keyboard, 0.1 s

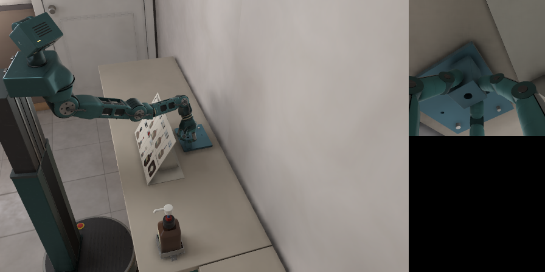R -56 1299 1470, -12 98 15, -74 -19 65, 27, tips 0 -28 152, 9 5 151, -24 14 152. Base. Camera 1377, 2 66 75, 100 -3 0

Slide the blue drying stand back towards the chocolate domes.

> thumb 0 -1 0 middle -1 1 0
